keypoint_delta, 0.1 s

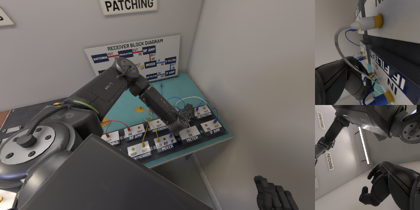R 272 361 34, 7 -8 99, -42 -91 -5, 12, tips 14 22 90, 14 57 91, 5 36 63, -8 34 55, -18 33 50. L 155 549 381, -15 58 80, -98 0 -18, 1, tips 14 -29 89, 16 -47 91, 5 -38 52, -8 -36 47, -18 -35 43. Base. Head 29 53. Camera 1447, 0 80 60, 100 0 0

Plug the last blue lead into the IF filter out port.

R500500500t500499500i500500500m500500500r500500499l500500499 L499500494504499500495499499t502487493i503514491m500500500r499500500l501501501 B500500500
